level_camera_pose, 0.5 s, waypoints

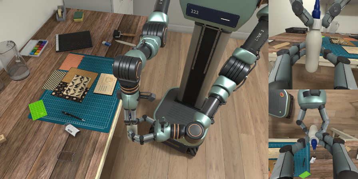R -5 641 434, 6 100 -5, -13 -4 -99, 17, tips 0 -18 144, 12 13 146, -12 20 146. L -5 715 430, -99 7 13, 13 1 99, 32, tips 0 25 145, 12 -24 146, -12 -25 146. Camera 833, 0 75 66, 100 0 0
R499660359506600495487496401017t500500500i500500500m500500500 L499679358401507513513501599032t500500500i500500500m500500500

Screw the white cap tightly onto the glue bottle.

R499661358504600494410501456003t500514494i500497499m500480493 L499679357401507512512500599018t500467484i500528489m500529489
